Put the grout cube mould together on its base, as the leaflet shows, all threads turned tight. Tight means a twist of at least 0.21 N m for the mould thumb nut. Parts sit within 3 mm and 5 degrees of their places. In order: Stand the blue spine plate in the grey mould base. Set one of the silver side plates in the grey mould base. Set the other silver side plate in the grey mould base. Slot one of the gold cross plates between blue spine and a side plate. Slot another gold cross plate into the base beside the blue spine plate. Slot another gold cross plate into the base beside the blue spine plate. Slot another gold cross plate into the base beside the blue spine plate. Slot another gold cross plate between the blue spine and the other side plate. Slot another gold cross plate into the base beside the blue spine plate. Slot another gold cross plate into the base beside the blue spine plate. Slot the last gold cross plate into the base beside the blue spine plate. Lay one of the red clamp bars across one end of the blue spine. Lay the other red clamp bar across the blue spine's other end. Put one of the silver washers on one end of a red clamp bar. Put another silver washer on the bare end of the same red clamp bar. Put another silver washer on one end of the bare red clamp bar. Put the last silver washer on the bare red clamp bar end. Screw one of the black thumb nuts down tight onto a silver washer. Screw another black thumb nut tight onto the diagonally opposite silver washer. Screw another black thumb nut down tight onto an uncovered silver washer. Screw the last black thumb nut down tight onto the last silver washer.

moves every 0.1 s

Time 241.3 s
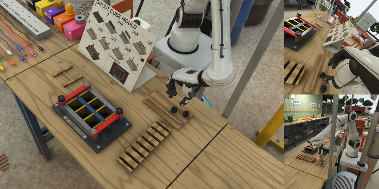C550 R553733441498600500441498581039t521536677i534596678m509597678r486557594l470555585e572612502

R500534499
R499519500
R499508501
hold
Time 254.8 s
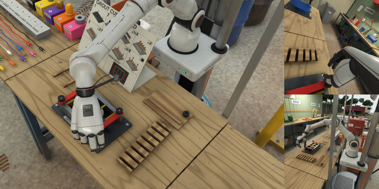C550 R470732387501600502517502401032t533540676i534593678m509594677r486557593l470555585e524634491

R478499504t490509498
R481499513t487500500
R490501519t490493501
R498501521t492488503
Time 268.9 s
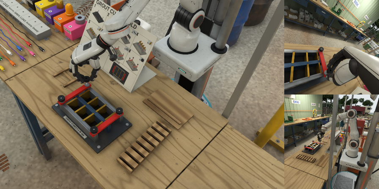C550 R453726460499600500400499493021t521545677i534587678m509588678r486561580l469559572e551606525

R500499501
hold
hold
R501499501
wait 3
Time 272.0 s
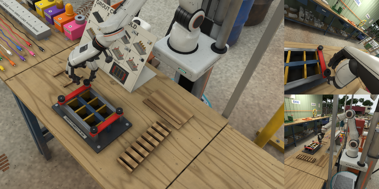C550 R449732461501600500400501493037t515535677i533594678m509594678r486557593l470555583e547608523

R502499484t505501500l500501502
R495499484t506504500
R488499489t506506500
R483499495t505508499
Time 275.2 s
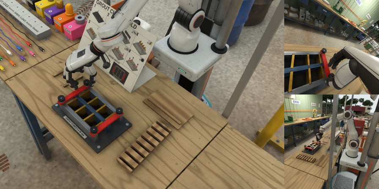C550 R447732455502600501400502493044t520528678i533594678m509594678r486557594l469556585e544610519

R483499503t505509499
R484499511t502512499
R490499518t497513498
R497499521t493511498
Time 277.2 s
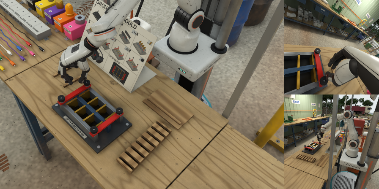C550 R441732463502600500400502493022t526550674i533594678m509594678r486557594l469556585e542610521

R521501510t491494501
R522501500t493490502
R522501490t497488502
R521501485t501489502
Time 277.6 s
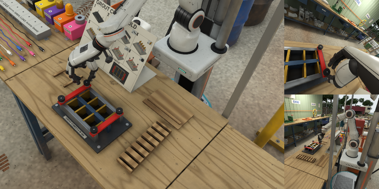C550 R450732462501600500400501493033t515540676i533594678m509594678r486557594l469556585e547608523

R514500489t504494502
Rt504499501
R501500501t504502500
hold
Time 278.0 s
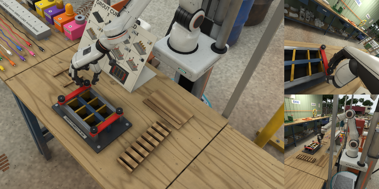C550 R452732460501600500400501493035t520538677i533594678m509594678r486557594l469556585e548608522

Rt502505500i500496500m500497500
Rt501506500i500494500m500495500
Ri500494500m500495500
Rt500505500i500494500m500495500
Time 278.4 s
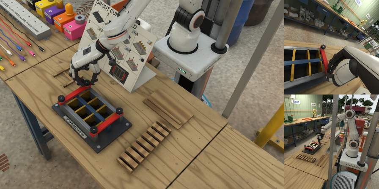C550 R452732460502600500400502493024t521544677i534588679m509589678r486557594l469556585e548608522

Rt500505500i500499500m499500500
Rt500505499i499496499m500498499r500500499
Rt501516495i499491497m500492497r500501496l501501497
Rt502526491i498485495m500487495r500500496l501501496
R501500501500501500500t503528489i498484494m499486494r500500496
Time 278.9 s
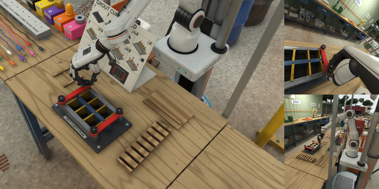C550 R452733460502600500400502493020t522546677i534587678m509588678r486557590l470556581e548608522

R501499501500508500500t503529489i497483494m499485494r500500496l501501496
R500499500500516500500r500500496
R501499501500519500500t503528490r499501496l500501497
R501499501500519500500i497484495r499501496l500500497
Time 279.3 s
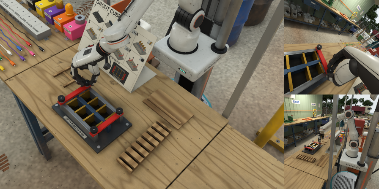C550 R452733460501600499401501516019t521547676i534586678m509588678r486558585l470558577e547609520

R501499501500519500500
R501499501500519499500t504529490r500501496l500501497
R501499501501520499500
R502499501501520499500t505529490r500502497l500501497
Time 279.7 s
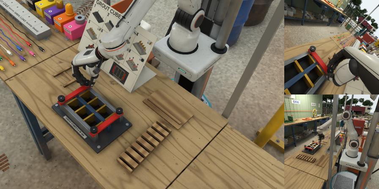C550 R452732460501600500410501544019t520547676i535585678m509588678r486558581l469559574e544611514

R502499501500519500500
R502500502500519499500
R502500502500519499500t506529490r499502499
R502499501500520499500
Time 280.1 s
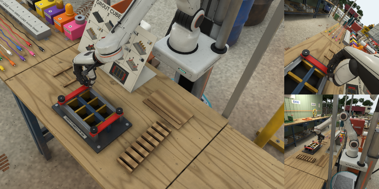C550 R452732460501600499427501569019t520547676i535585678m510588678r486561579l469559572e540615508

R502500501500520499500
R502500501500519499500
R502500501500519499500
R502500501500519499500
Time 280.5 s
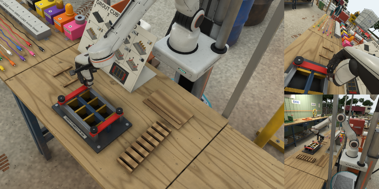C550 R452733459500600499447501585019t519547676i535585678m509588678r485561579l469559572e535619503

R502499502500519499500
R502499502500519499500t509528490m499484493
R502500502500520499500
R502499502500520499500
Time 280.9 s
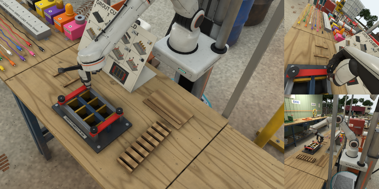C550 R452733459500600499477501597017t518547676i535585678m509587677r485561579l469559572e530624499

R502499501500520499500
R502500501499520499500t511528490i495484494
R503500502499520499500
R503499502500520499500
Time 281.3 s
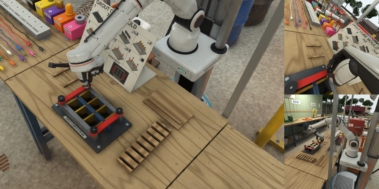C550 R452732460499600499506501600017t519547676i535585678m509586677r485561579l469559572e524630496

R502499501500520499500
R503500501499520499500
R503500501499515499500t512529489
R503499501499510499500
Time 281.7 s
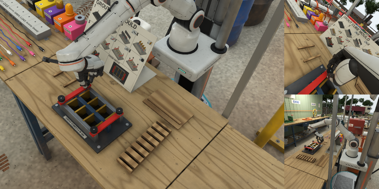C550 R452732460499600499530501595017t518547676i535585678m509586677r485561579l469559572e519635494

R503499501499508499500
R501499500500498500500
hold
Rt514529489
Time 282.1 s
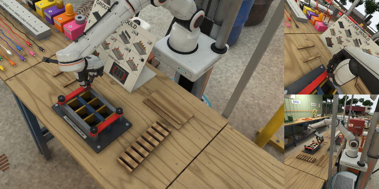C550 R451733460499600499529501596017t519547676i535585678m509586677r485561579l469559572e519635494

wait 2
R501500501t507516495i498491497m499492497
Rt500502500i500499500m500499500
Rt499499500i500501500m500501500
R501498501t500499500i499502500m500502500
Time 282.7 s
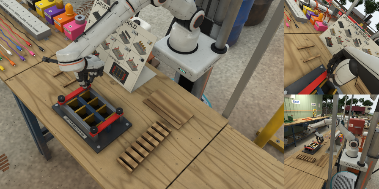C550 R452732460499600499529501596021t519545676i535587678m509588678r485561579l469559572e519635494

R501489501t500499500i499502500m500502500
R502478501t501498500i500502500m500502500
R508465506t501492500i500508499m500507500r500499502l500499502
R515458511t502487500i499514499m500513500r500497509l501497508
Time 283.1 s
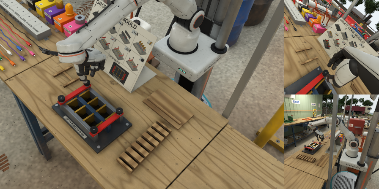C550 R454721461499600499529502596033t520539676i535593678m509593678r486560581l468558574e522631496

R521457515t501484500i499517500m500517500r500499507l500499506
R525461517t501489500m500511500r500499504l501499503
R521471515i500505500r500500503l501500502
R514481511l501500502
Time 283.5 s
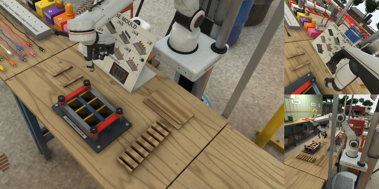C550 R463706467498600498529502596060t521526676i534607678m509607678r486558588l469556580e531620505

R507491506r500500503l501500502
Rr500500503l500500502
Rr500500503l500500502
Rl500500502
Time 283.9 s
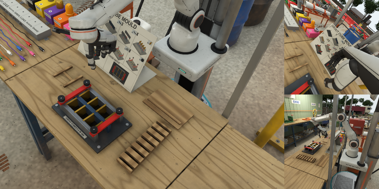C550 R464705468499600499529501596060t521526676i534607678m509607678r486559592l469557582e533619506

Rr500499502l501500502
hold
Rr500499501l501499501
hold
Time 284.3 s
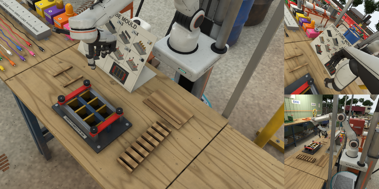C550 R464705468499600499529501596060t521526676i534607678m509607678r486557594l470556584e532619506

hold
hold
hold
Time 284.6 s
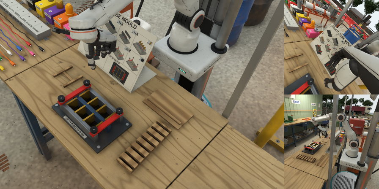C550 R464705468499600499529501596060t521526676i534607678m509607678r486557594l470555584e532619506

R501499501
done
